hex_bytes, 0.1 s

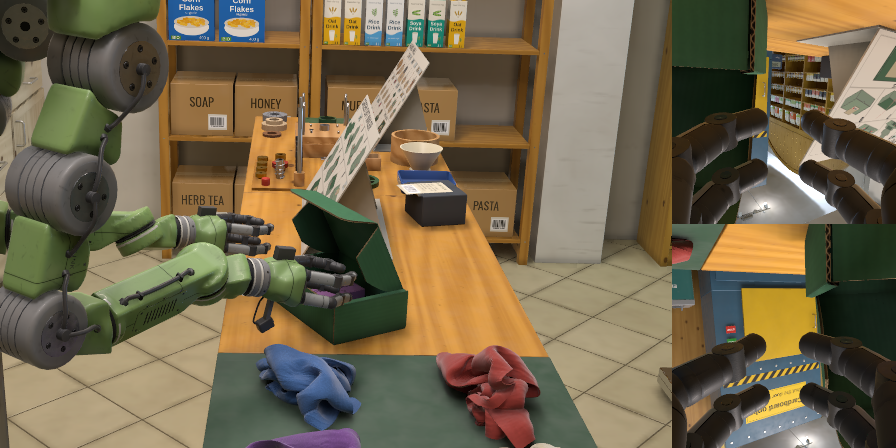R 29 623 1515, 84 23 50, -51 -2 86, 20, tips 18 -18 147, 18 17 146, -18 18 146, -18 -18 146. L -119 631 1758, 82 19 54, -55 3 83, 20, tips 18 18 146, 18 -18 146, -18 -18 146, -18 18 146. Base. Camera 1592, 1 33 95, 100 -3 0

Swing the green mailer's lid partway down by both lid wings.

7978027E180F89E7FCD6D80080080080080080080080080080080080079981B7E67FC87C815D8B800800800800800800800800800800800800800800800
